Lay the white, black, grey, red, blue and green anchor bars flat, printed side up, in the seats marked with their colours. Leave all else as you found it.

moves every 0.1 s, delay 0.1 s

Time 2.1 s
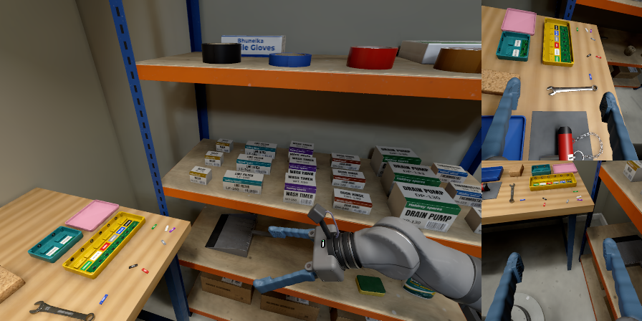C530 R510616331423554533533489594124e632597270 L363611305537564568590492458124e363608191

hold
Le502505504
Le505513509
Le507520515
Le509523518
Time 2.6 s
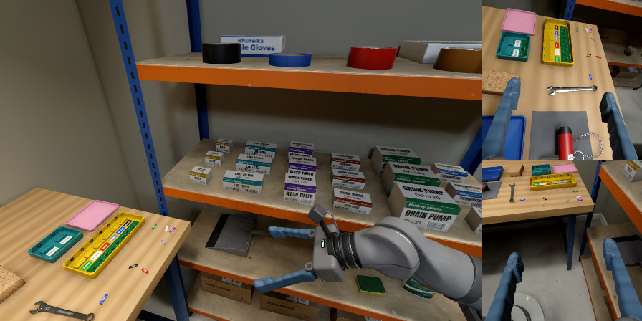C530 R510616331423554533533489594124e632597270 L363611305537564568590492458124e364609192

L501501501500500500460e509523520
L506501508499502502460e503514521
L513503518498505505460e494502523
L523505531497509508460
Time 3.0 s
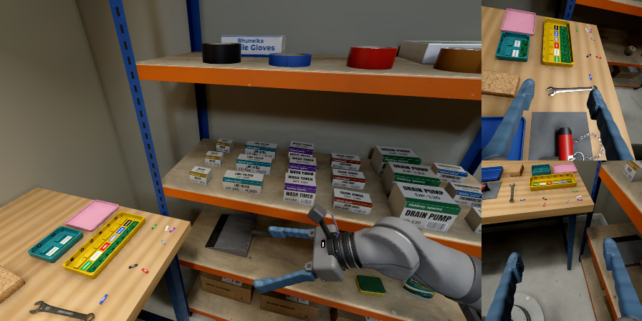C530 R510616331423554533533489594124e632597270 L364612306537564567590492457078e367616197

L530507542496513511464
L537509549495515512500
L540512553495517513500
L540513553495517512500e472463555
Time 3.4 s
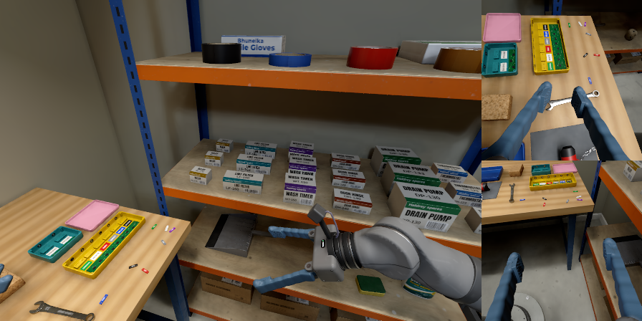C530 R510616331423554533533489594124e632597270 L374614320538571558584500445032e360611208

L539514552495517512500e477464559
L537514550496517511500e485469562
L535515548496517510500e494478564
L534515547496517509500e504490568
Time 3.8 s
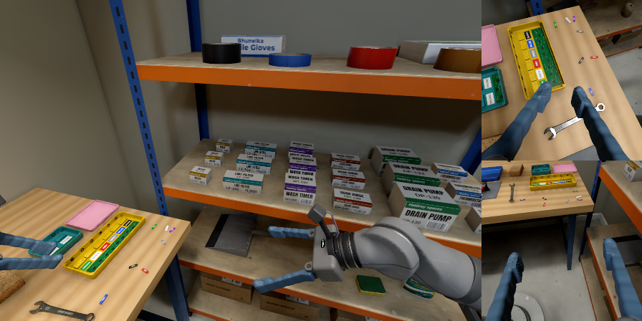C530 R510616331423554533533489594124e632597270 L386619336539580546571506430032e352599227

L536516549496518509500e514499574
L539517552496519509500
L541518555496520510500
L542518555495521510500
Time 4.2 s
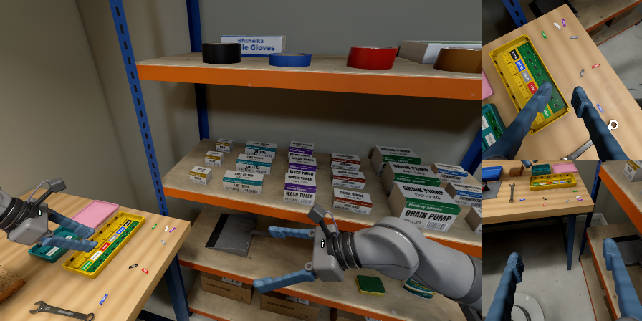C530 R510616331423554533533489594124e632597270 L398625352539586534555508417032e355597250

L541519555495521509500
L541520554495521508500
L540521554495521507500
L540521553495521507500
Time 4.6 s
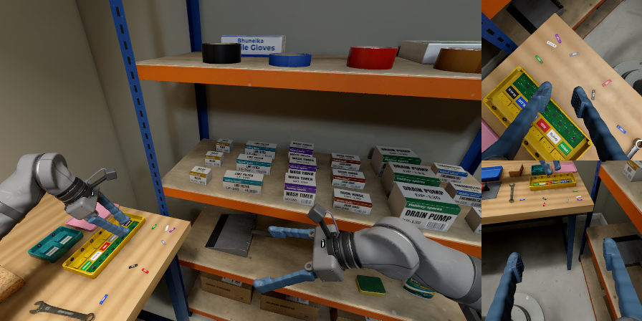C530 R510616331423554533533489594124e632597270 L412632371537591517530506405032e371593281

L538520552495521506500
L535519548496519505500
L529516540497516504500
L522513530498512503500
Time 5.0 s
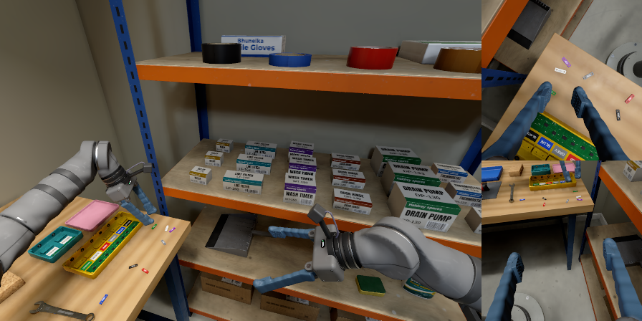C530 R510616331423554533533489594124e632597270 L424638387535594504508501400032e392584302

L513508518499507502500
hold
hold
hold
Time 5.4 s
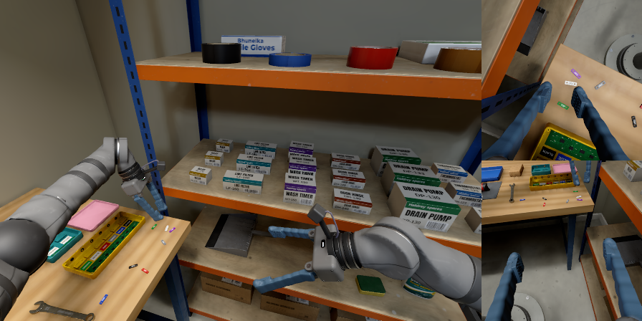C530 R510616331423554533533489594124e632597270 L427640391533594500502500400032e402580308

L501500501500500500500
hold
L500500500
hold
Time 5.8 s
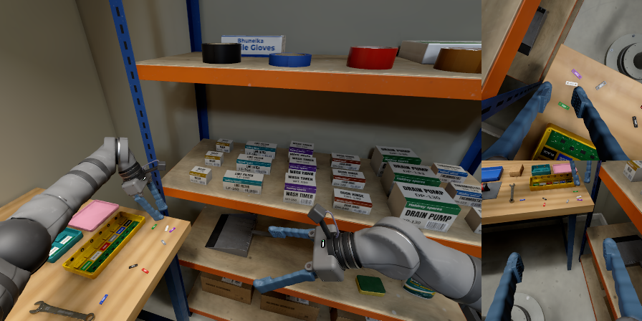C530 R510616331422554533533489594124e632597270 L427640392533594501502500400032e403580308

L504500496
L509501491
L514506488e488518491
L515515486500501500500
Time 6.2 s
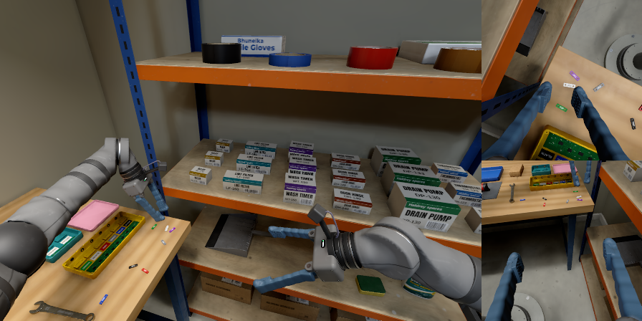C530 R510616331422554533533489594124e632597270 L429641389533594501502500400032e400582306

L513521489
L508523493
L503517497
L501510499500500500500
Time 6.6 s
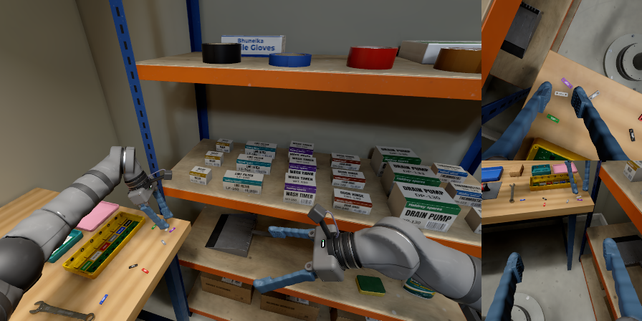C530 R510616331422554533533489594124e632597270 L432646387533594500501500400032e399587304

hold
hold
hold
L500505499500501500494
L499510499
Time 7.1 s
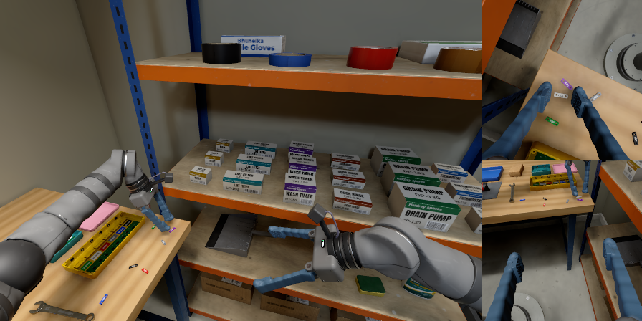C530 R510616331422554533533489594124e632597270 L432648387533594500501500400032e399588304

L499512499
L499511500
L500508500
L500506500
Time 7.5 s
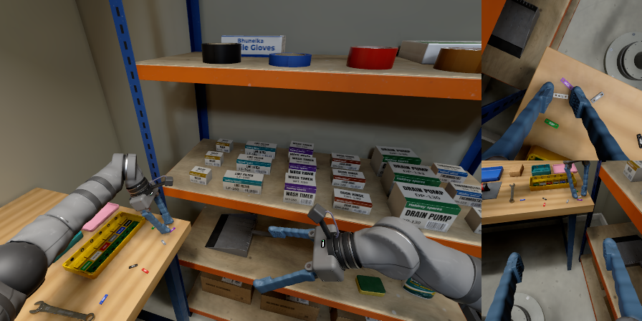C530 R510616331422554533533489594124e632597270 L432651386533594500500500400026e400589304

hold
hold
L500505500500500500490
hold
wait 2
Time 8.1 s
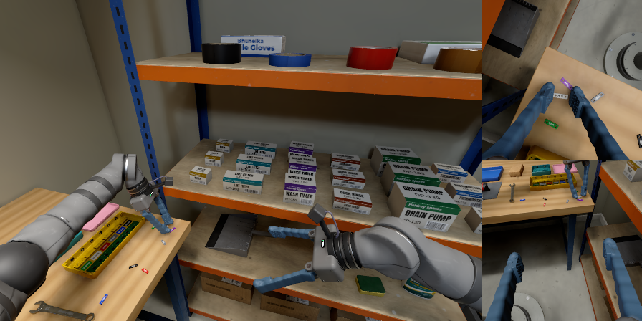C530 R510616331422554533533489594124e632597270 L432652386533594499500499400018e400589304

L501504501501500500497
hold
hold
hold
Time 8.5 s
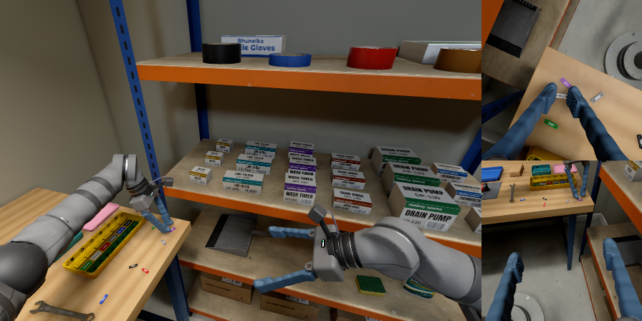C530 R510616331422554533533489594124e632597270 L432652386533594500500500400016e400589304

L500504501
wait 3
L500498501
L500492500500499500500
L499485500500495500500
L497479499500489500500
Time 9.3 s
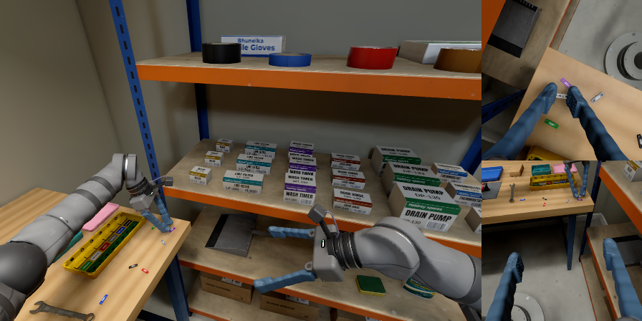C530 R510616331422554533533489594124e632597270 L432651386533594500500500400016e399589304

L494479498499483500500
L492482497499479500500
L489485495499476500500e481510485
L488487495499475500500
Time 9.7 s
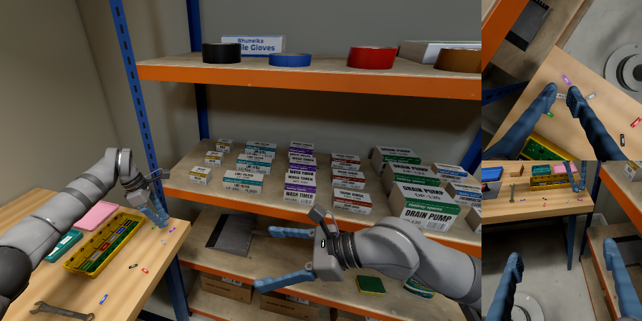C530 R510616331422554533533489594124e632597270 L430644386532595506522499402016e393590300

L485491494499475500500
L484493493499475500500e478505484
L484496492499475500500e478504483
L483497492499475500500
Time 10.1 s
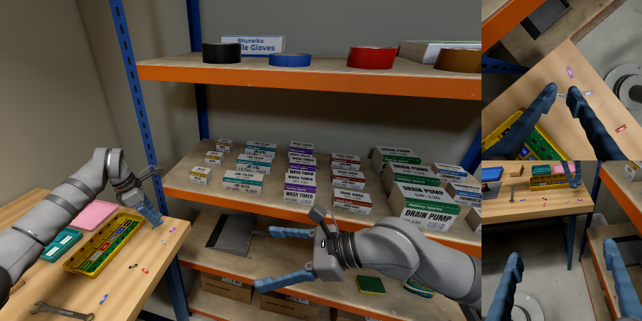C530 R510616331422554533533489594124e632597270 L425641384528595514548499413016e386593295

L484500492498475499500
L483500492499475499500e482503484
L482500493499475499500
L483500492499475500500
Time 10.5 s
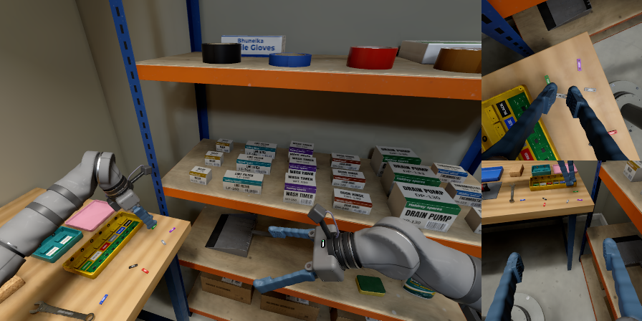C530 R510616331422554533533489594124e632597270 L420641381525595520568497427016e382594291

L483500492499475500500e484499486
L483500492499475500500e485497487
L483500492498475500500e485495488
L482500492498475500500e485493489
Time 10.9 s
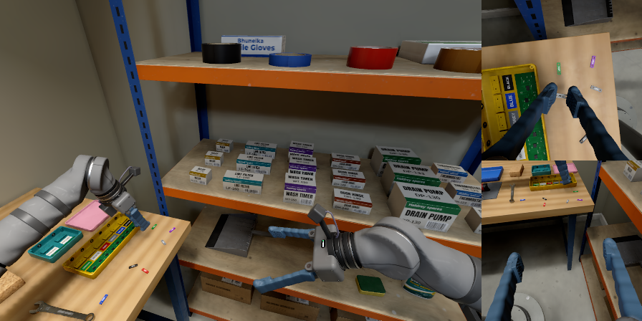C530 R510616331422554533533489594124e632597270 L415641379518595525586497449016e376594286

L483500492498475500500e487495489
L482500491499475500500e488496490
L483501491499475500500e488494490
L482501491499475500500e489492491
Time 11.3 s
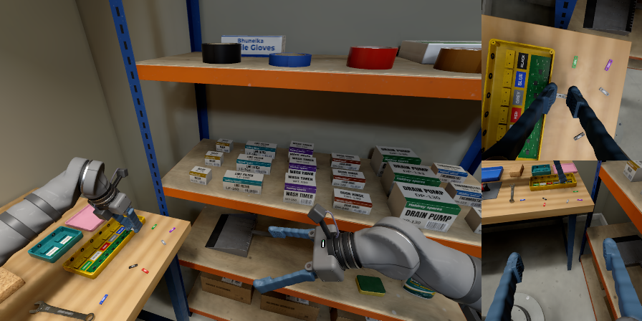C530 R510616331422554533533489594124e632597270 L408641376510596527598496478016e371592282

L482500492499475500500e489488493
L482500492499475500500e490489494
L483499492499475500500e492489495
L483500491498475500500e492488496
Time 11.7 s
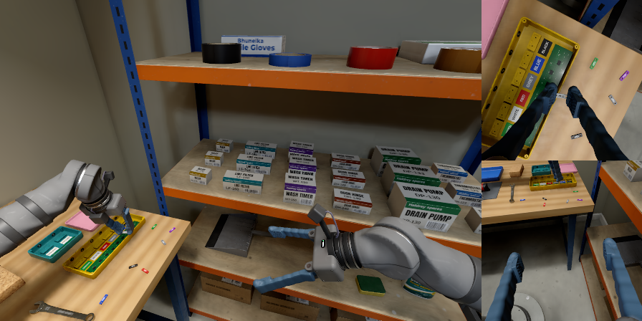C530 R510616331422554533533489594124e632597270 L403641373503596528600496503016e368590280

L483500491498475500500e493490497
L482500491499474500500e493489497
L482500491499474500500e494489497
L482500491499475501500e495490498
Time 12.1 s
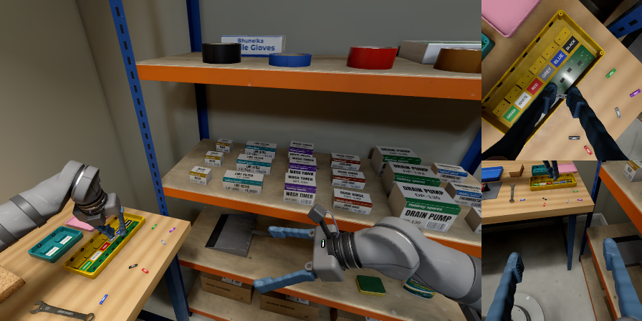C530 R510616331422554533533489594124e632597270 L398641370495596526595496531016e366586279

L482500491498475501500e495487499
L483500491498475500500e496489500
L483500491499475500500e496489500
L483500491499475500500e497488500
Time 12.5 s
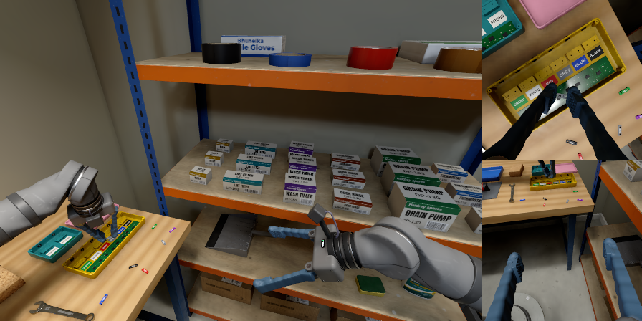C530 R510616331422554533533489594124e632597270 L391641367487597522581497559016e364582278

L482500491499475501500e497489500
L482500491498475500500e498488501
L482500490498475500500e498488501
L483500490499475500500e499491501
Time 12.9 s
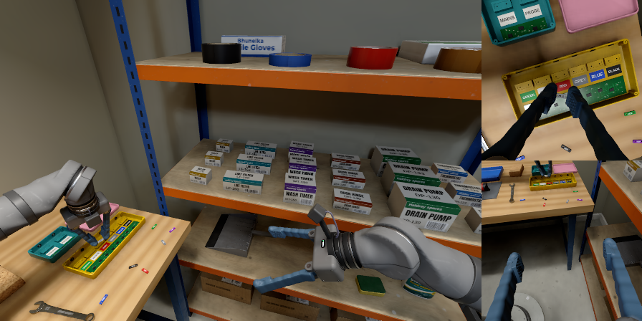C530 R510616331422554533533489594124e632597270 L386641364481597516561499579016e363578278

L483501491499475500500e499492501
L484504491499475500500e500492502
L485508492499478500500e500495502
L488512493499483501500
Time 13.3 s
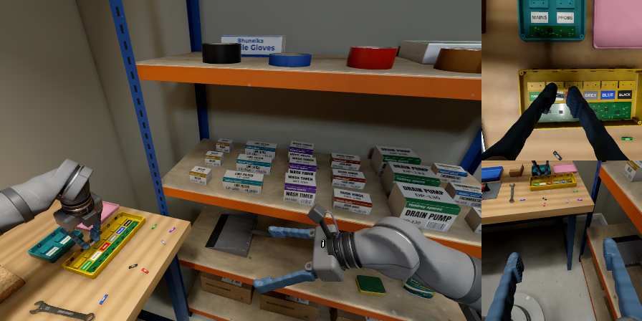C530 R510616331422554533533489594124e632597270 L380642361478597510537499593016e363576279

L492510495499490501500
hold
L499502499500498500500
hold
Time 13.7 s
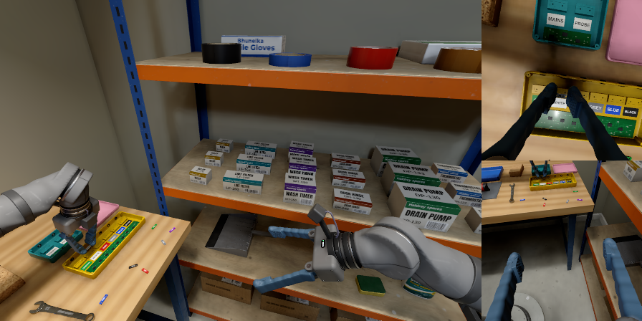C530 R510616331422554533533489594124e632597270 L378644360476597507529500596016e363576279

hold
hold
L500507500
L500513500
L501516499500499500500
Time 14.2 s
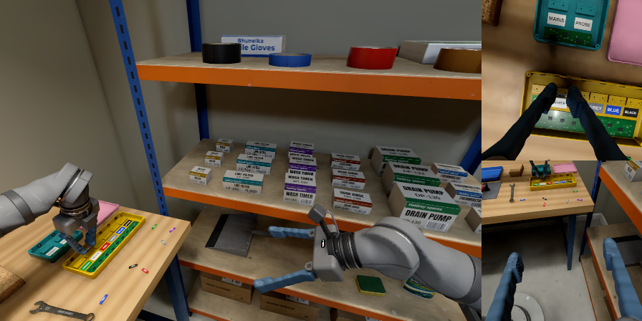C530 R510616331422554533533489594124e632597270 L378645360476597507528500596016e363577279

L501512499
L500507500
hold
hold
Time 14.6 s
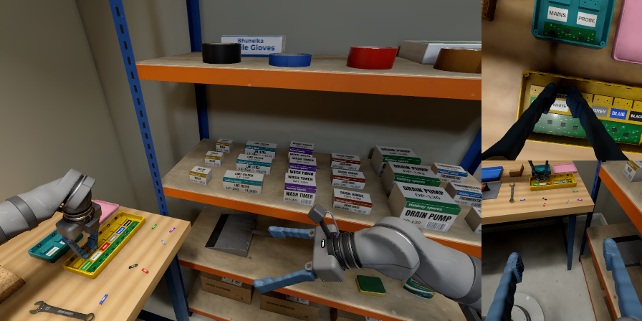C530 R510616331422554533533489594124e632597270 L379649360476597507528500596016e363579279

L499502501
hold
hold
L499501501
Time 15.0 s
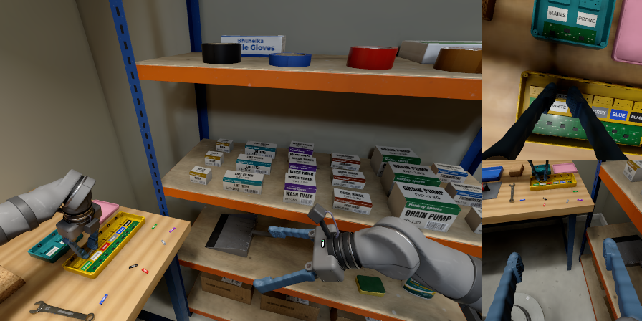C530 R510616331422554533533489594124e632597270 L378649360476597507527500596016e363579279

L499501501500500500505
hold
L499501500
hold
L499502499
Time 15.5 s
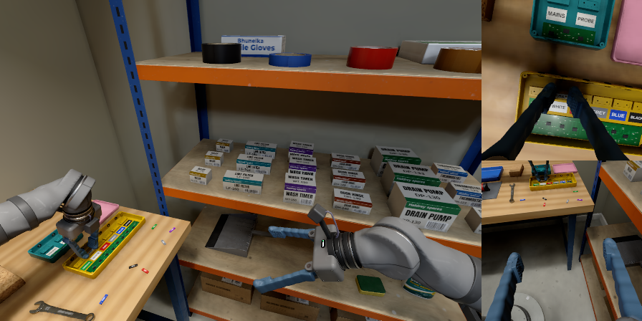C530 R510616331422554533533489594124e632597270 L378649361476597507528500596021e364579279

hold
hold
L499493499
L500484499500501500511
L506477498500505500500
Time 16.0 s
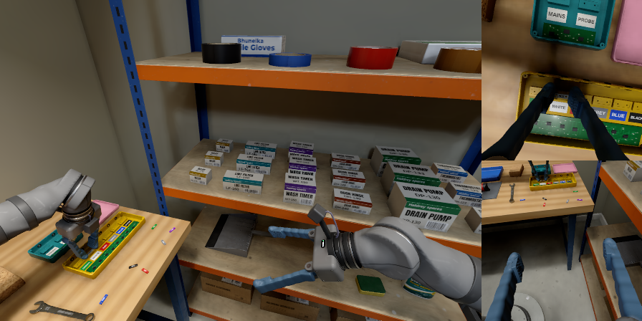C530 R510616331422554533533489594124e632597270 L378649360476597507528500596021e363579279

L514475497500510500500
L524482495501515501500
L530490493501519501500
L534496492501521502500
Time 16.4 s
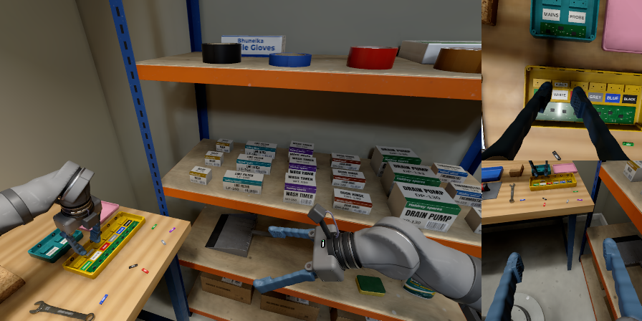C530 R510616331422554533533489594124e632597270 L383641359477597510538499592032e362575278

L535499491501522501500
L536499491501523501500
L536500491501523501500
L536500491501523501500
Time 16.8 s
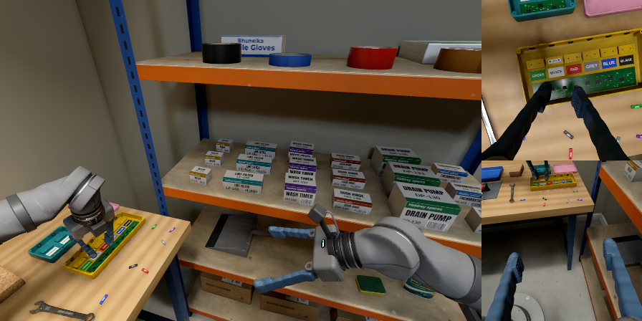C530 R510616331422554533533489594124e632597270 L394641356479596517560499580032e361575277

L536500491501523501500
L536500491501523501500
L536501492501522501500
L534506492501522501500
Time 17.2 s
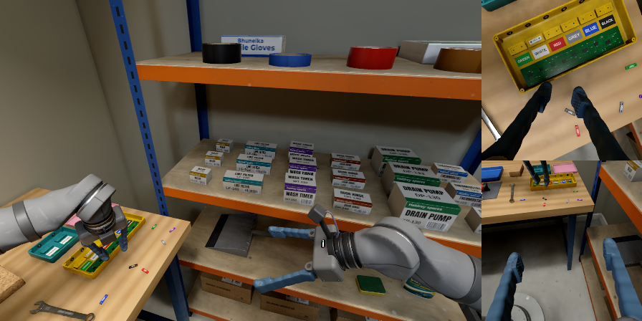C530 R510616331422554533533489594124e632597270 L406641354482596523578499562032e361575277

L531512493501522501500
L524519494500519501500
L517522496500514500500
L509517498500509500500
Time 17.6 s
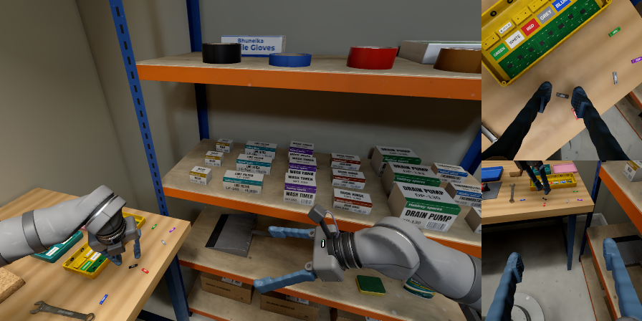C530 R510616331422554533533489594124e632597270 L415645351487595528590500543032e362577278

L504510499
hold
hold
hold
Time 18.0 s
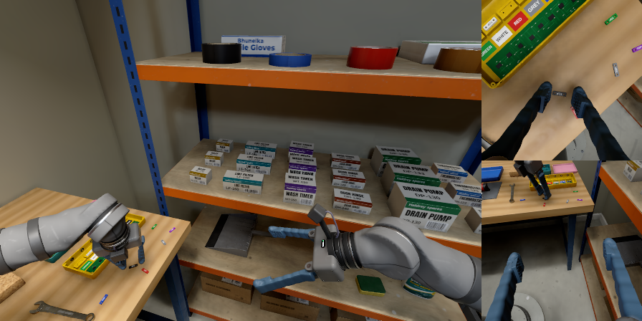C530 R510616331422554533533489594124e632597270 L417648351488595528593500538032e362579277

hold
L499505500500500500494
L498509500
L498512500
L499510500
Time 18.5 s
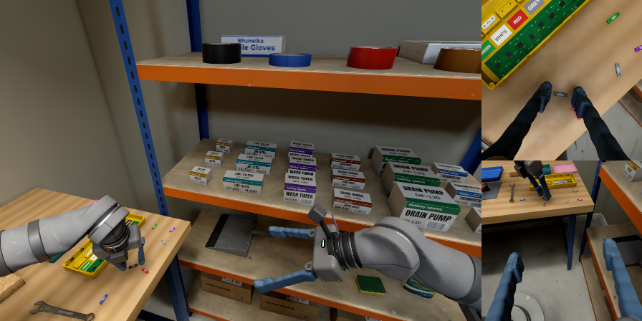C530 R510616331422554533533489594124e632597270 L416650351488595528593500538030e362580277

L500508500
L500506500
hold
L500505500500500500490
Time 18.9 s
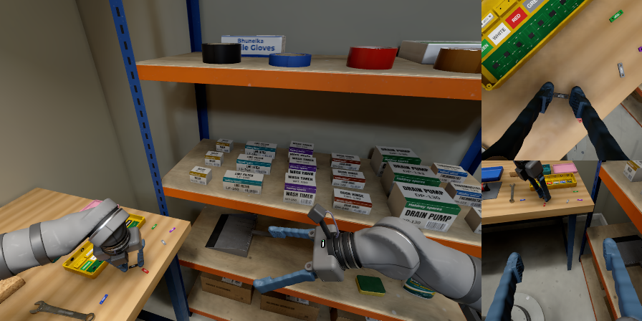C530 R510616331422554533533489594124e632597270 L416651351488595529593500538026e362581277

hold
L500505500500500500497
hold
L500504500500500500497
hold
